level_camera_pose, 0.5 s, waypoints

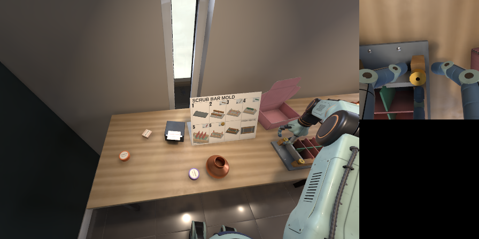R 626 673 417, 0 100 -1, 46 1 89, 43, tips 0 -29 147, 26 15 147, -26 15 147. Base. Head 8 50. Camera 746, 0 77 64, 100 0 0
R656668354500600499546501589043t500500500i500500500m500500500 B500500500 E500500

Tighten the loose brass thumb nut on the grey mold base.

R656668354500600500443500582044t500499500
